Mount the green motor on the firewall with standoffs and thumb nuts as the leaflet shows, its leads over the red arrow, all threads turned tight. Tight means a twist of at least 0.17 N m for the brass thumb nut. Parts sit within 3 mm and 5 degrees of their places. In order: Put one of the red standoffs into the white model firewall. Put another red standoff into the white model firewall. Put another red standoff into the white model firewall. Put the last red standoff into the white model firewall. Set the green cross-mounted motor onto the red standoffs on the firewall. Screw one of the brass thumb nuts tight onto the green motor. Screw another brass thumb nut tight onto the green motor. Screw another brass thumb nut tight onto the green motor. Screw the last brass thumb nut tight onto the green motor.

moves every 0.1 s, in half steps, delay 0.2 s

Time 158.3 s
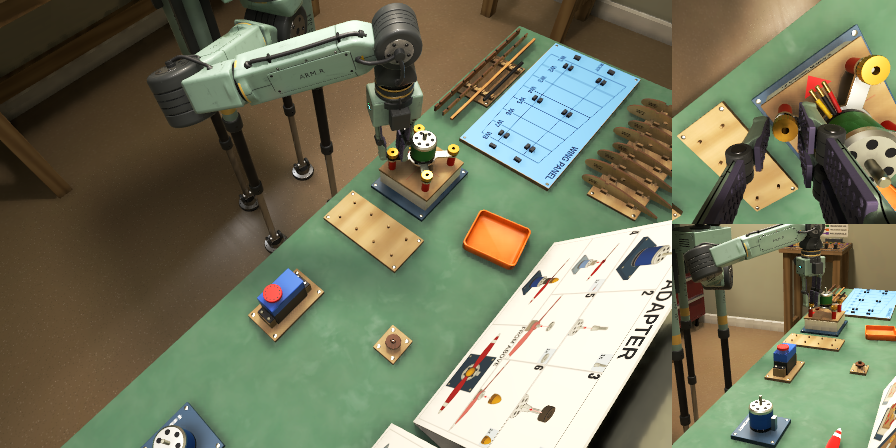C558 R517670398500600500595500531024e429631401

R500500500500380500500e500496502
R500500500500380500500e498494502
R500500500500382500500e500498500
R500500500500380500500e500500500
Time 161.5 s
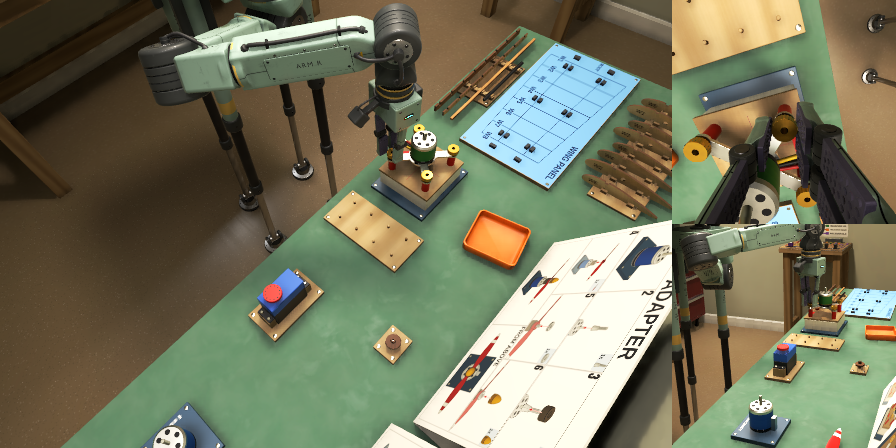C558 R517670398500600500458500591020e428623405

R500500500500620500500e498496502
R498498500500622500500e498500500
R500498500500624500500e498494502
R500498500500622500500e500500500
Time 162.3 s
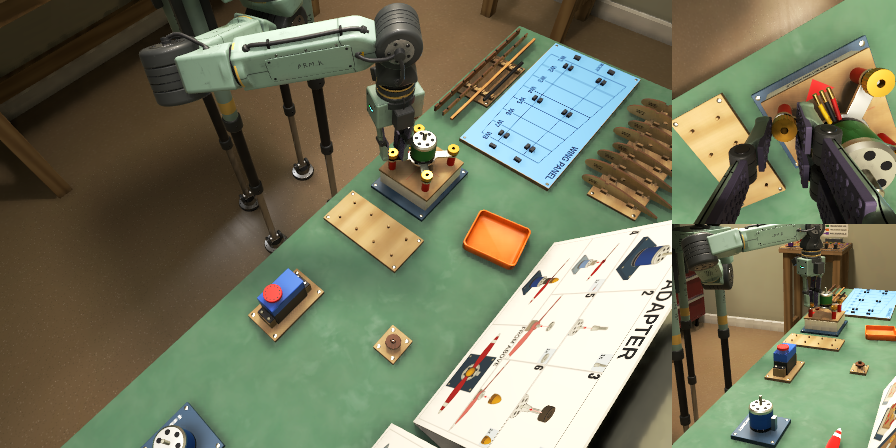C558 R517670398500600500597500523020e428623405

R500498500500620500500e498496502
R500498500500620500500e498500500
R500498500500624500500e498496502
R500498500500616500500
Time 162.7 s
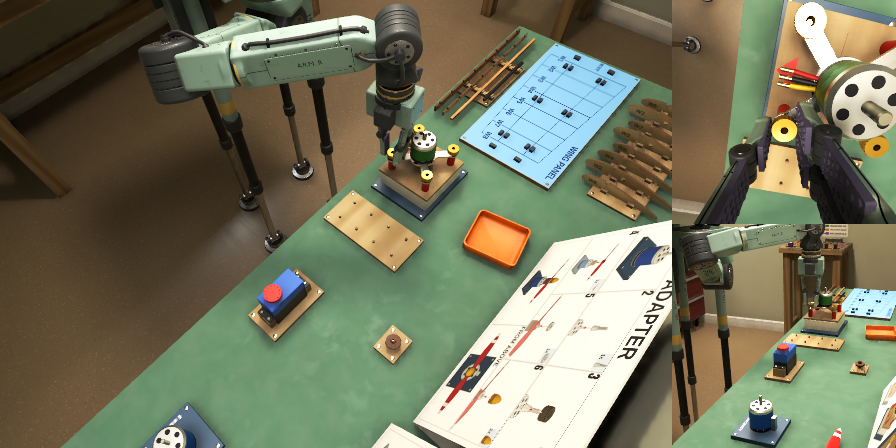C558 R517670398500600500580500440020e428622405

R500498500500572500500
R500498500498530500500
hold
hold
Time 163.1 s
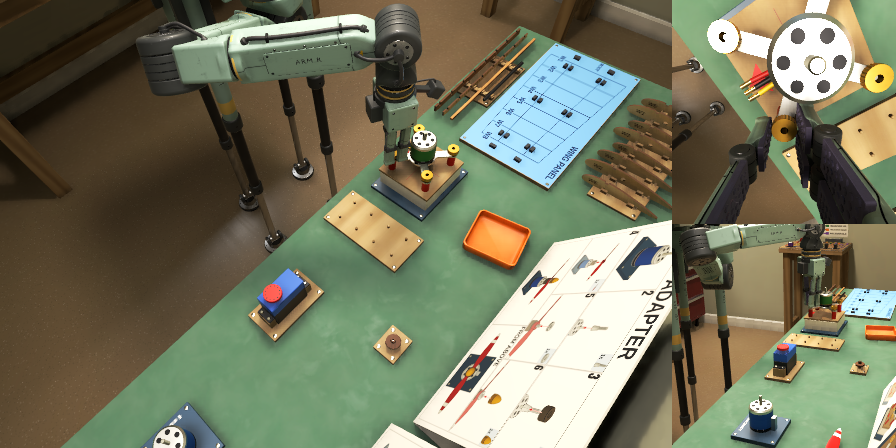C558 R517670398500600500526500403020e428620406

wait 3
R500496500
hold
hold
R498496500500498500510
R498496500500488500504
R498498500500448500500
R500502500500404500500e503542479
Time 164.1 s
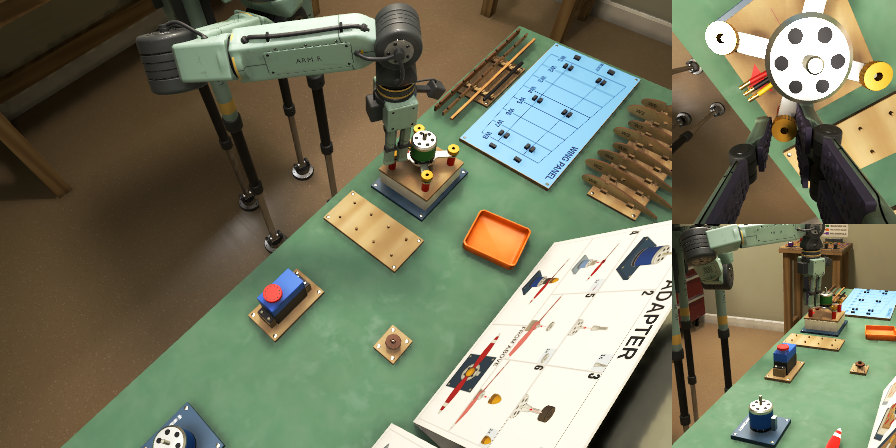C558 R517670398500600500526500403021e428619407

R500502500500382500500
R500500500500378500500
R500500500500380500500e508532485
R502502498500378500500e503508496
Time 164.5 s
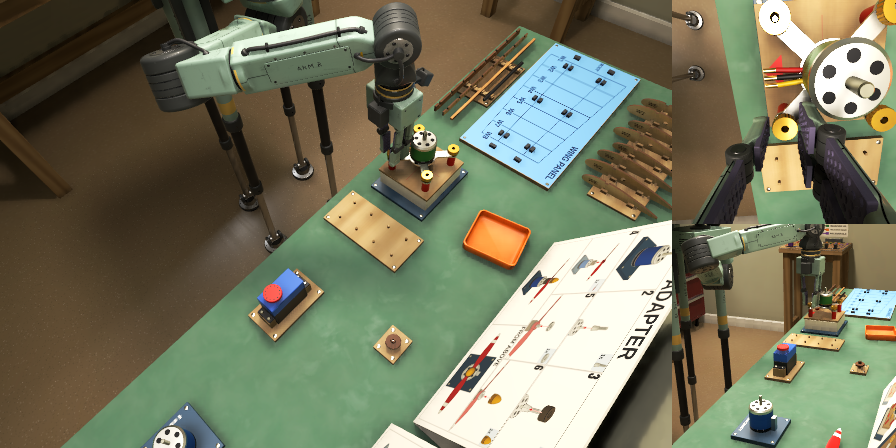C558 R517669398500600500575500434025e428627403

R500500500500380500500e500492502
R500500500500380500500e502504498
R498500500498378500500e500500500
R500502500498378500500e502502500
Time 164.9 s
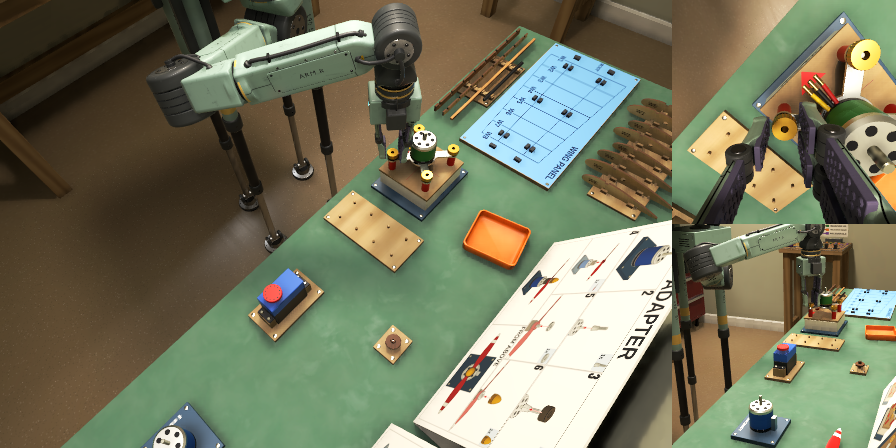C558 R517670398500600500600500504025e429631401

R500500500500378500500e500494502
R500500500500380500500e502500500
R500500500500380500500e500500500
R500500500500376500500e504506497
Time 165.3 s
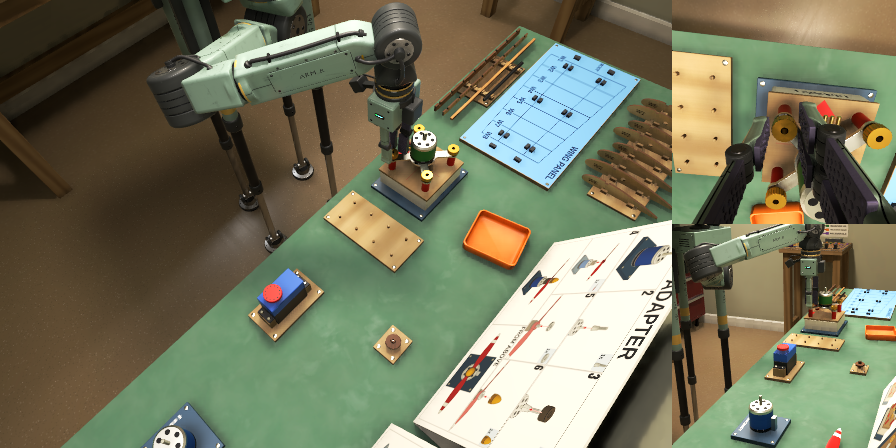C558 R517670398500600500551500586025e429631401

R502500500500380500500e502500500
R502500500500380500500e500494502
R500500502498380500500e502500500
R500500502500378500500e500500500
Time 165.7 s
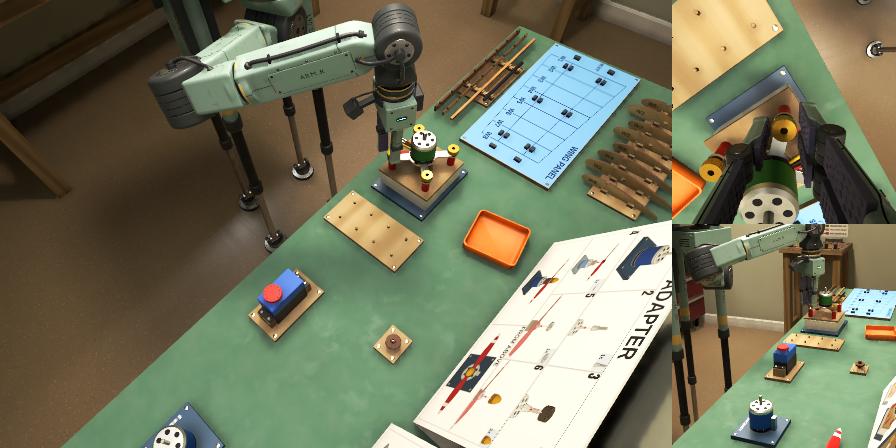C558 R517670398500600500466500594025e429631401

R500500500500380500500e502504498
R500500500500380500500e498494502
R500500500500380500500e500500500
R500500500500378500500e498496502
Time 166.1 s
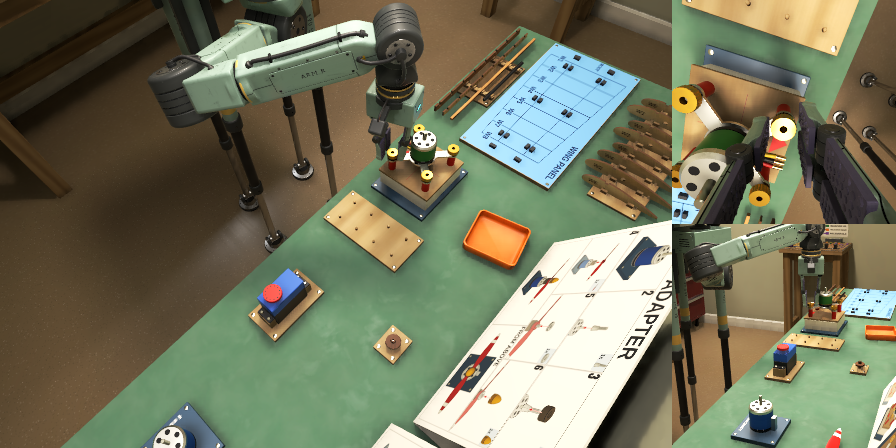C558 R517670398500600500406500533025e430631401

R502500500500378500500e502504498
R500500500500376500500e500500500
R500500500500380500500e503516494
R500500500500388500490e507528489
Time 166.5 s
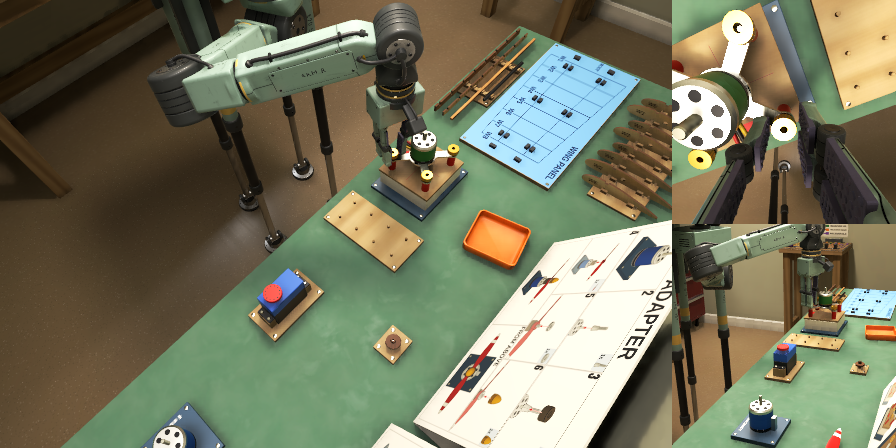C558 R517670398500600500409500458025e430631401

R500500500500430500500
R500500500500482500500
R500500500500548500500
R500500500500596500500e490462515
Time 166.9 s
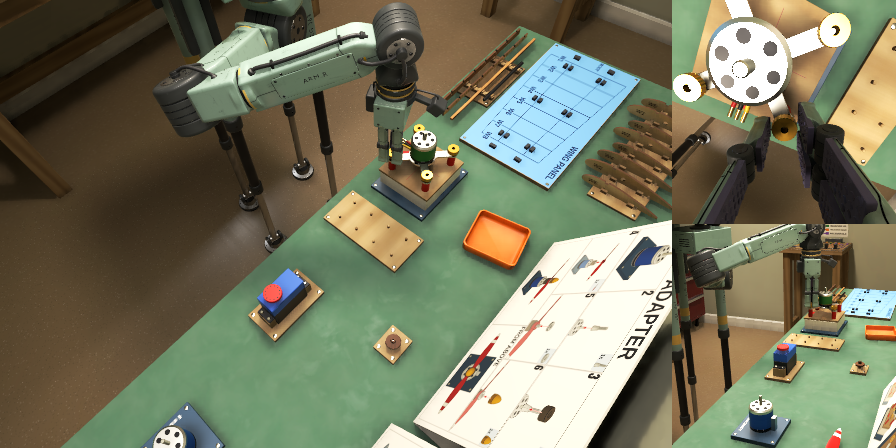C558 R517670398500600500471500404021e431635399

R500500500500618500500e487448522
R500498500500620500500e487448524
R500498500500620500500e491450523
R500498500500620500500e496474513
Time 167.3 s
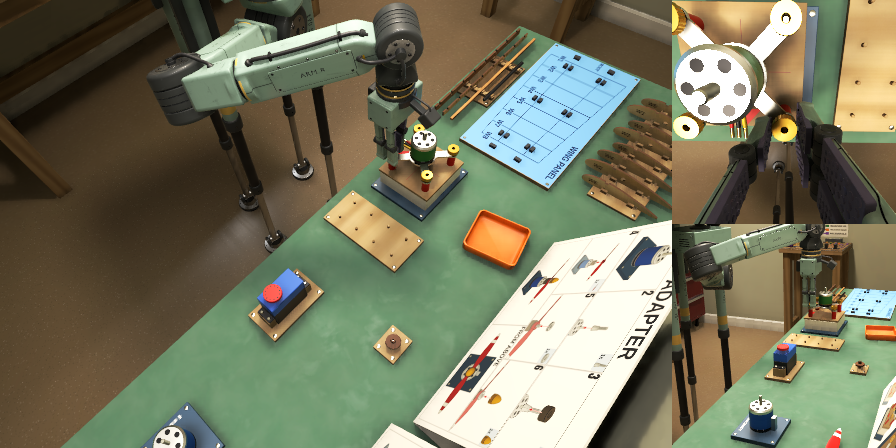C558 R517670398500600500425500434021e429629402

R500498500500622500500e500496502
R500498500500622500500e500500500
R500498500500622500500e500502498
R498498500500620500500
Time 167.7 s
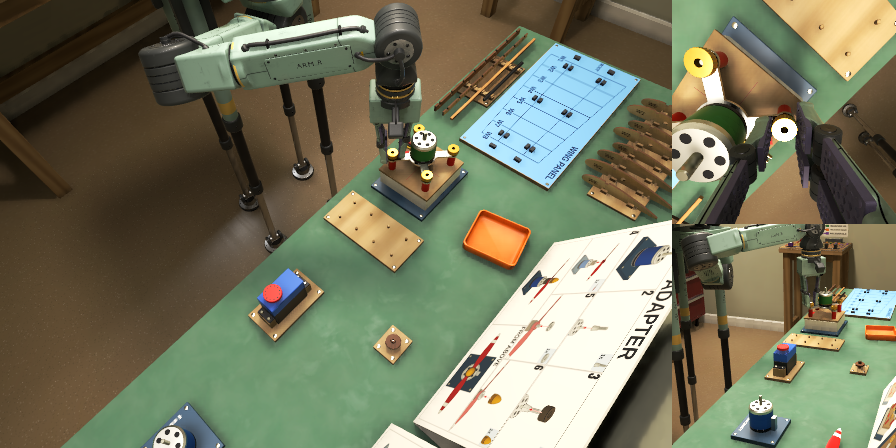C558 R517670398500600500400500504021e428623405

R498498500500620500500e500500500
R498498500500624500500e500500500
R500498500502624500500e500502500
R500498500502620500500e500500500
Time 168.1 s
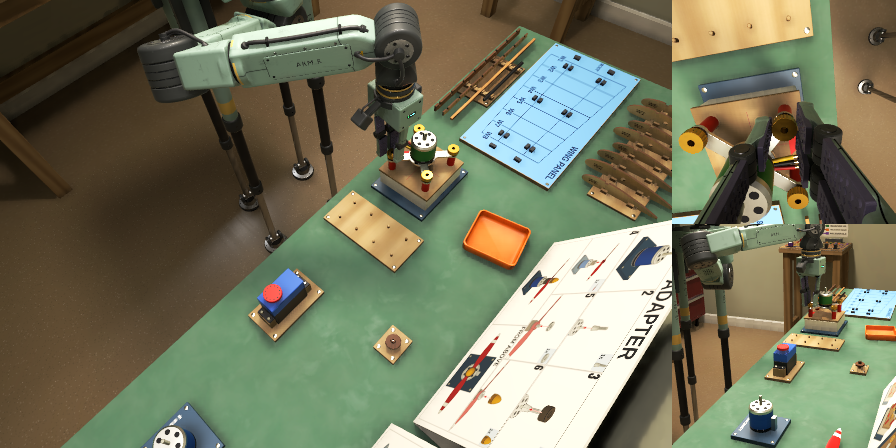C558 R517670398500600500439500580021e428623405

R500498500500620500500e500500500
R500498502500624500500e500504498
R500498500500624500500e500500500
R500498500500622500500e500496502
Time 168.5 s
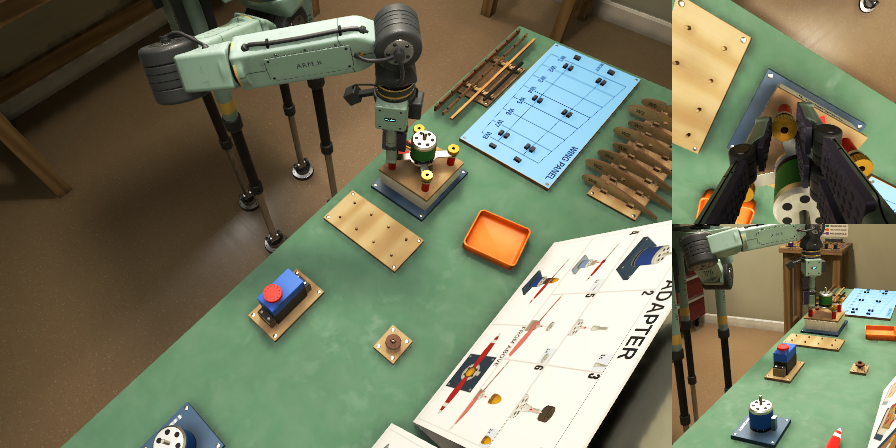C558 R517670398500600500534500594021e428623405

R500498500500620500500e500500500
R500498500500622500500e498496502
R500498500500622500500e500500500
R500498500500620500500e499506496
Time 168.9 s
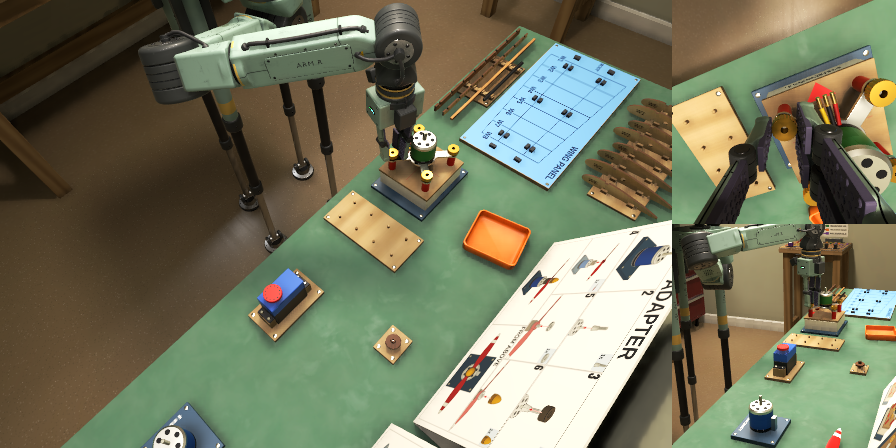C558 R517670398500600500590500543021e428623405

R500498500500622500500e500500500
R500498500500620500500e500500500
R500498500500624500500
R500498500500616500500
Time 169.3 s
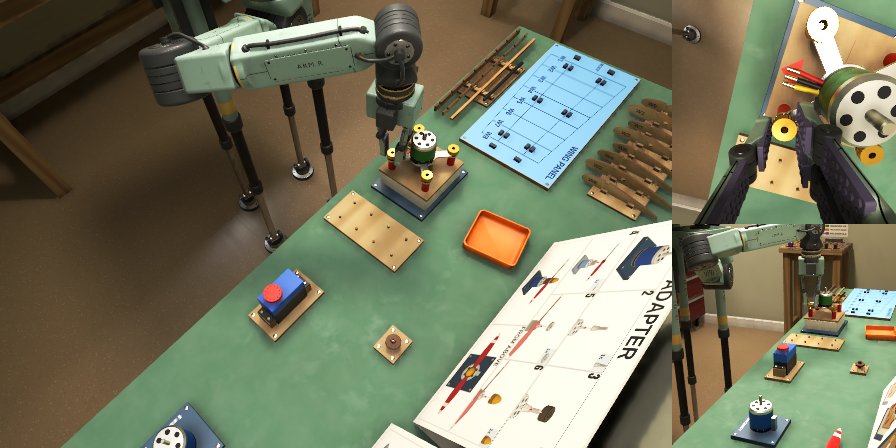C558 R517670398500600500591500458021e428623405

R500498500498572500500
hold
R500498500500504500500
hold
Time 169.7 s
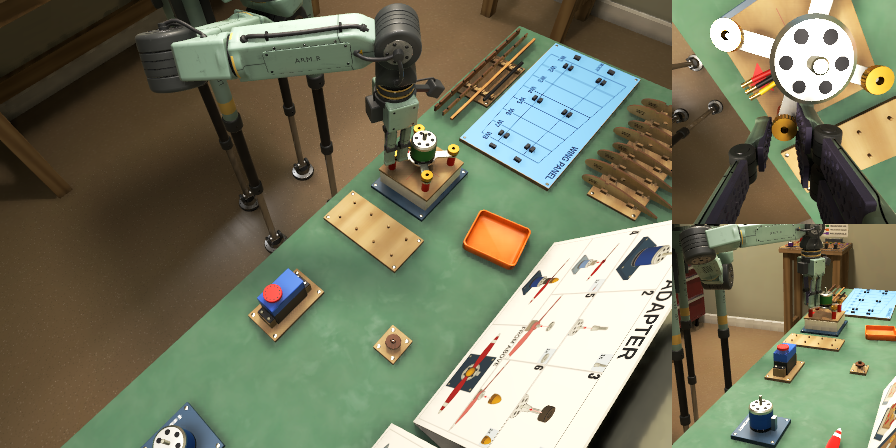C558 R517670398500600500527500404021e428618407

R500498500500500500510
R500498500500498500504
R500502500500488500500
R498502500500448500500
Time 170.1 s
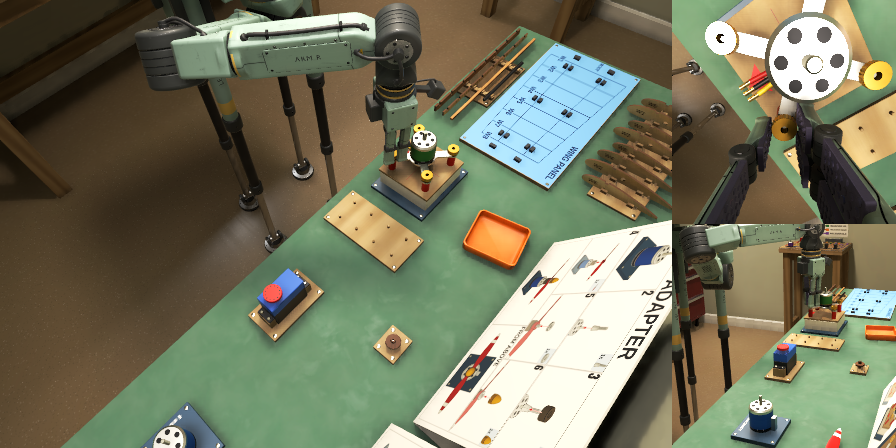C558 R517670398500600500525500403022e428618407

R498502500500406500500
R500500500500382500500
R500502500500380500500e511550476
R500500500500376500500e510540483
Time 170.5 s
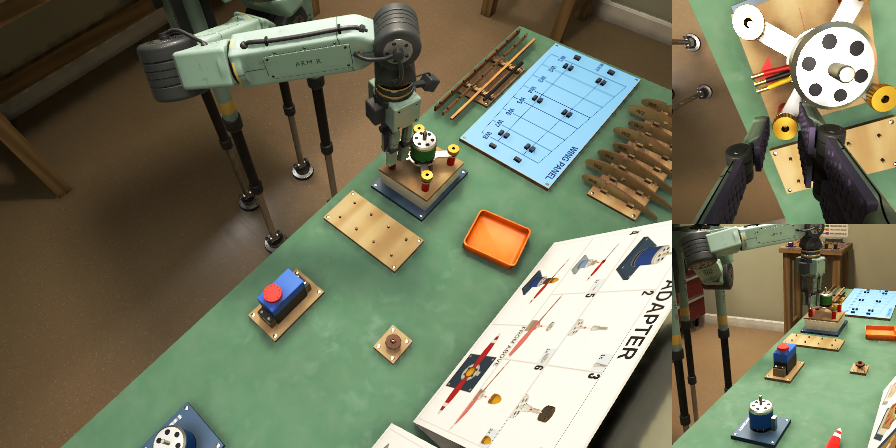C558 R517670398500600500558500419025e428624404

R500500500500380502500e505512493
R500500500500378502500e502498500
R500500500500380500500e500498500
R500500500500380500500e500506498
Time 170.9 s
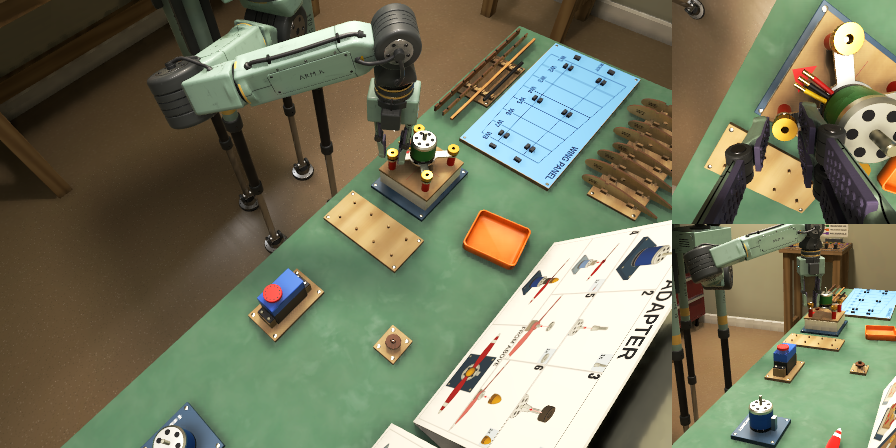C558 R517670398500600500600500493025e429631401

R500500500500378500500e500504498
R500500500500378500500e498494502
R500500500500376500500e498498500
R500500500500380500500e498494502
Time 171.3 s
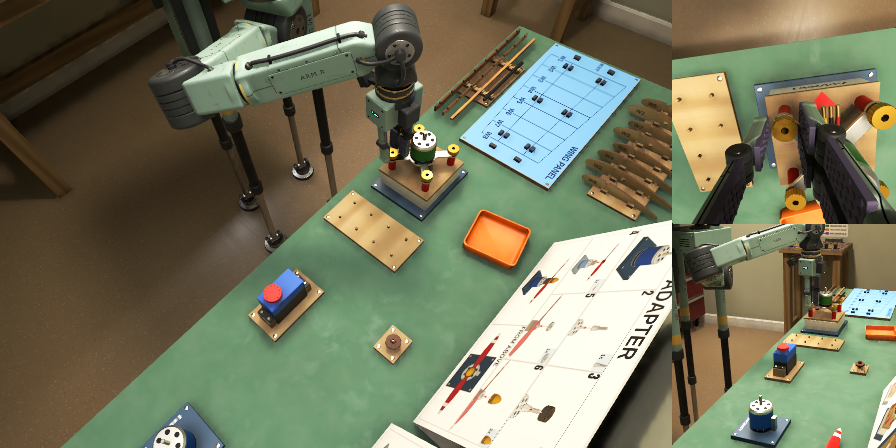C558 R517670398500600500570500571025e429632401

R502500500500378500500e502506498
R500500500500378500500e500500500
R500500500500378500500e500502500
R500500500500378500500e498496502
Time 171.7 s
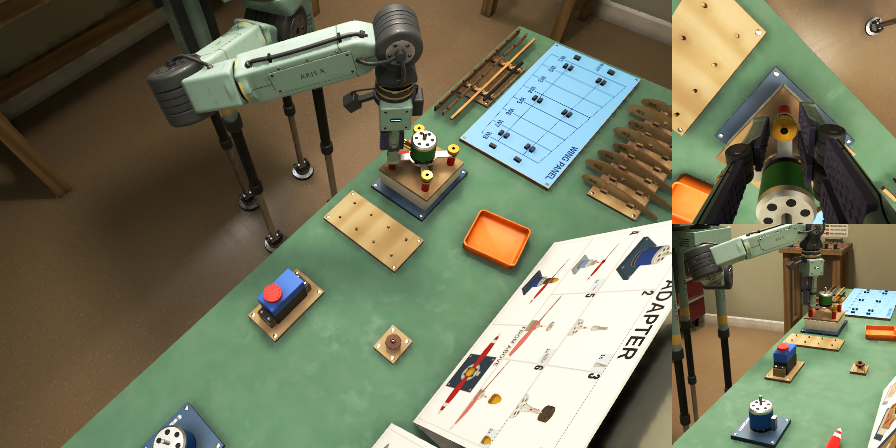C558 R517670398500600500500500600025e430631401

R502500502500376498500e502506498
R502500500500380498500e500500500
R500500500500380500500e498494502
R500500500500380500500e500500500
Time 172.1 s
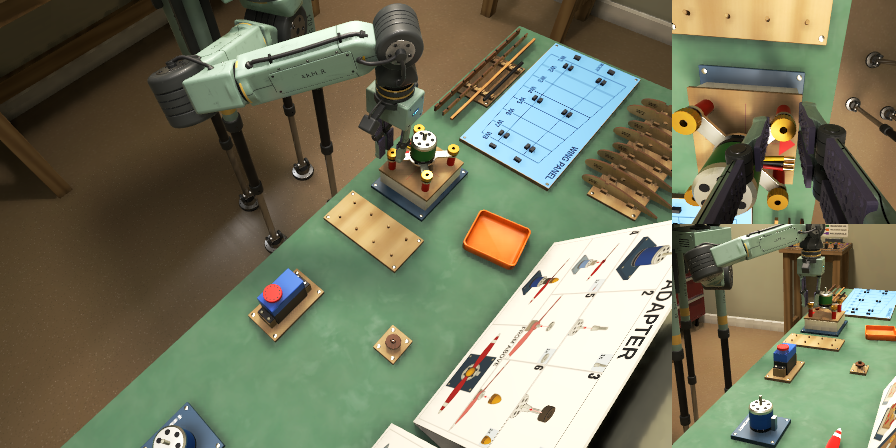C558 R517670398500600500422500563025e430632401

R500500500500378500500e498494502
R500500500500378500500e502506498
R500500500500380500500e500500500
R500500500500378500500e501510496
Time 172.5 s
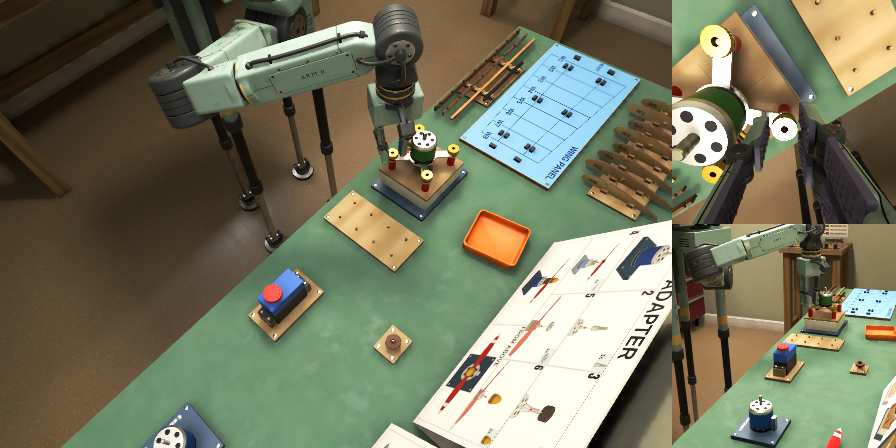C558 R517670398500600500405500469025e430631401

R500500500500388500490e505522491
R500500502500428500500
R500500500500482500500
R500500500500548500500e493482507
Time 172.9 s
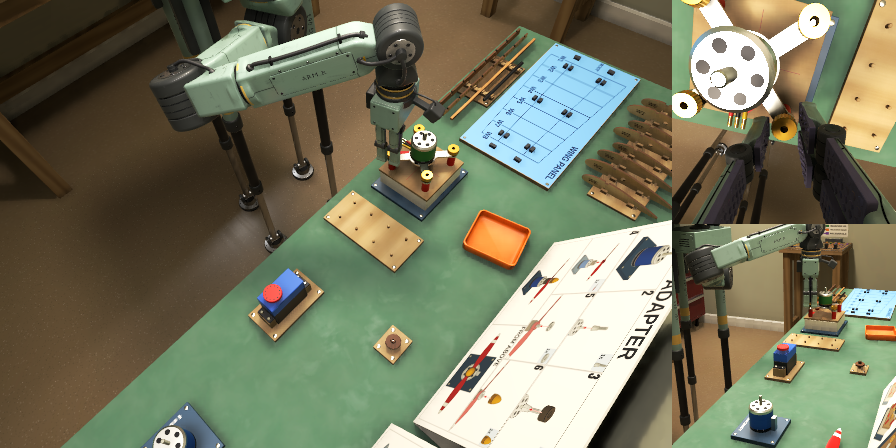C558 R517670398500600500452500412025e430634400

R500500500500596500500e488462516
R500500500500618500500e488452520
R500498500500622500500e489450524
R500498500500620500500
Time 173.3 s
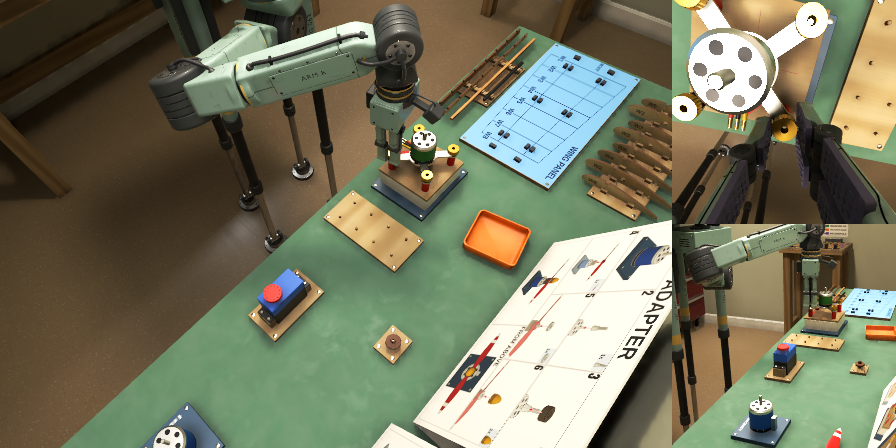C558 R517670398500600500441500420021e430631401

R500498500500622500500e497478510
R500498500500624500500e502498500
R500498500500624502500e500498500
R500498500500622502500e502500500
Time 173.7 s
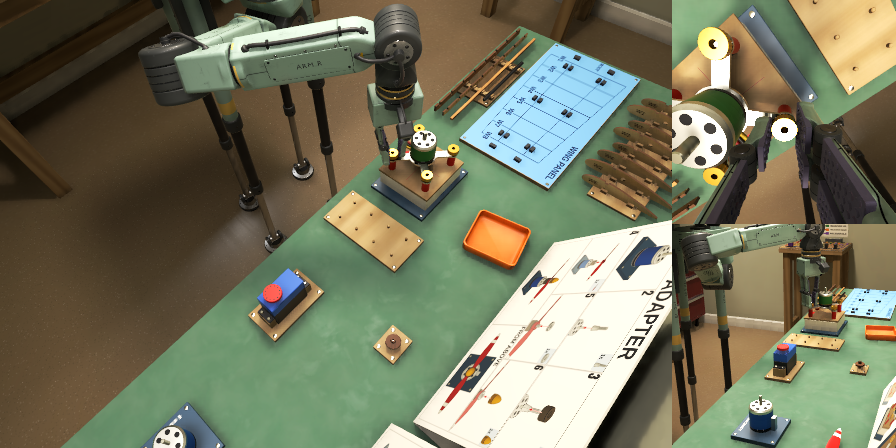C558 R517670398500600500400500494020e428623405

R500498500500624500500e500496502
R498498500500624500500e498500500
R498498500500622500500e500500500
R498498500500620500500e498496502
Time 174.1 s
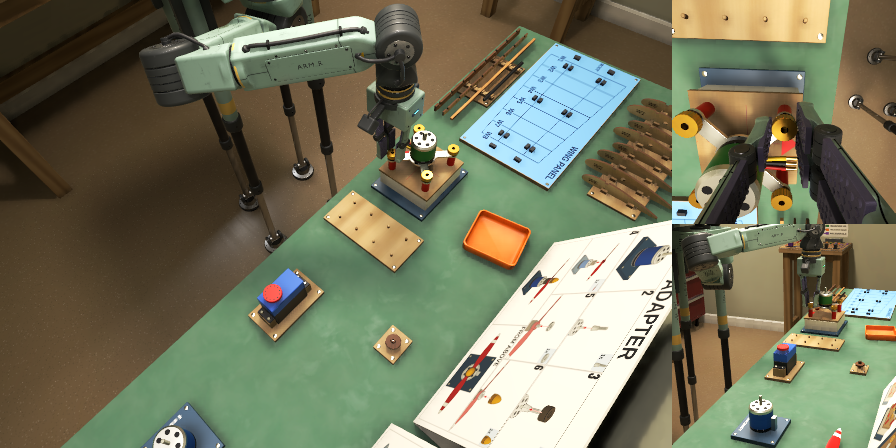C558 R517670398500600500425500566020e428623405

R498498500500620500500e500500500
R500498500500622500500e502504498
R500498500502620500500e502500500
R500498500502622500500e500500500
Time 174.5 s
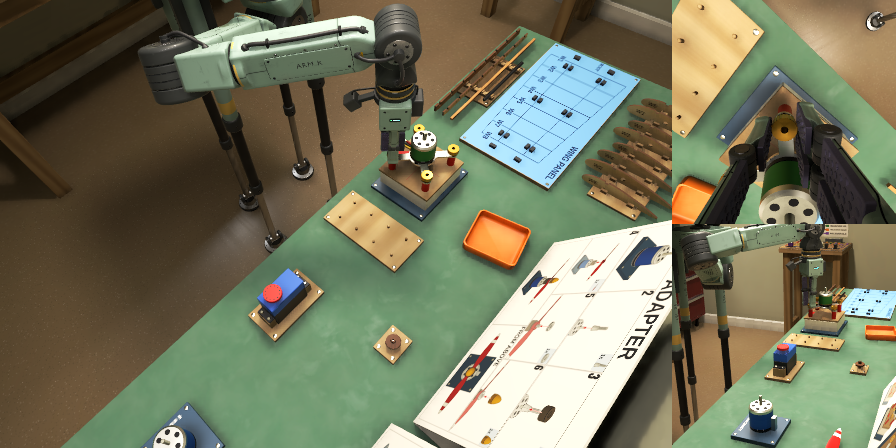C558 R517670398500600500504500600020e428623405

R500498500500622500500e498494502
R500498500500620500500e500500500
R500498500500622500500e500496502
R500498500500624500500e500500500
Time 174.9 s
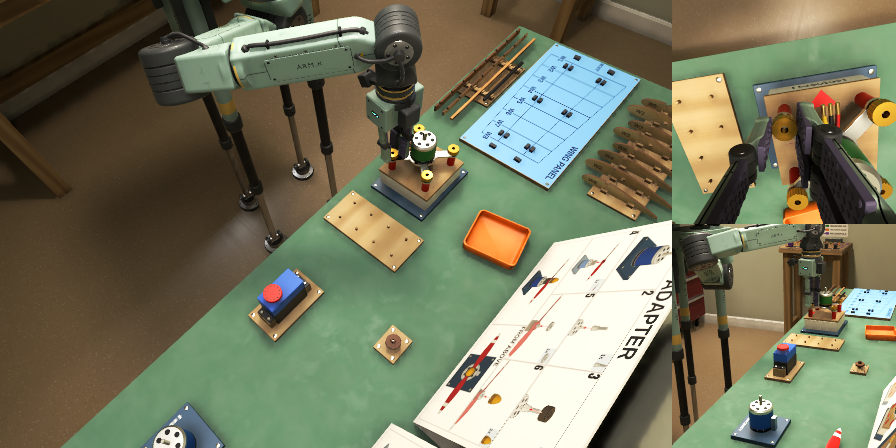C558 R517670398500600500585500552020e428623405

R500498500500622500500e501508496
R500498500500622500500e500500500
R500498500500624500500e500500500
R500498500500620500500
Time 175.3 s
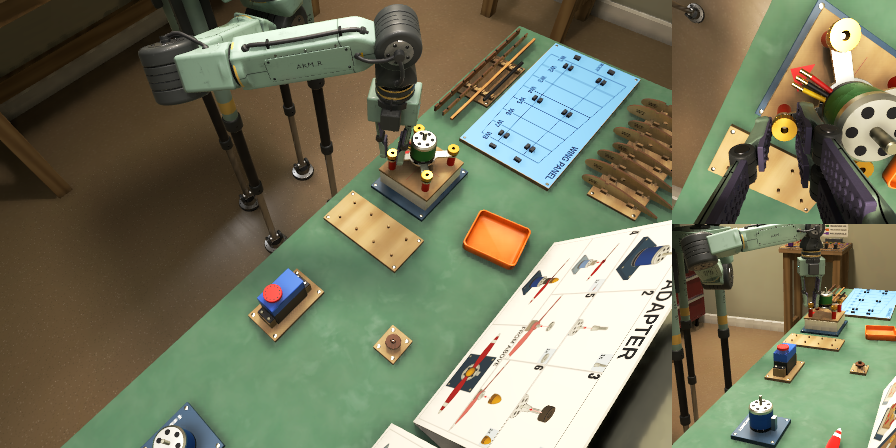C558 R517670398500600500595500467020e428623405

R500498500500612500500
R500498500500574500500
hold
R500498500498504500500
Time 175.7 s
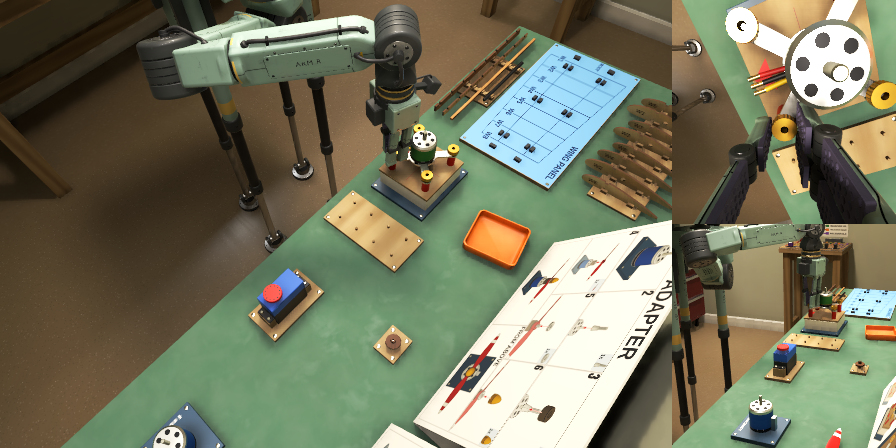C558 R517670398500600500545500411020e427620406

hold
R500498500500500500500
R500498500500500500510
R500498500500498500504
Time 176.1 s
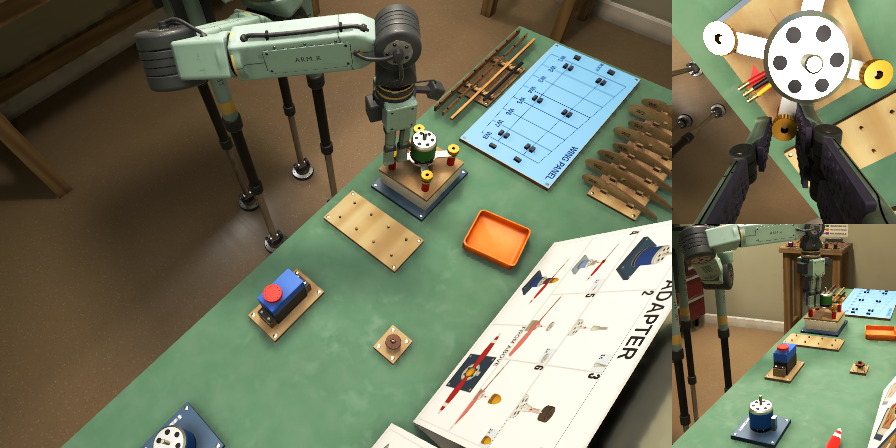C558 R517670398500600500524500403020e427618407

R500500500500488500500
R500502500500452500500
R498502500500412500500e503540479
R498500500500392500500
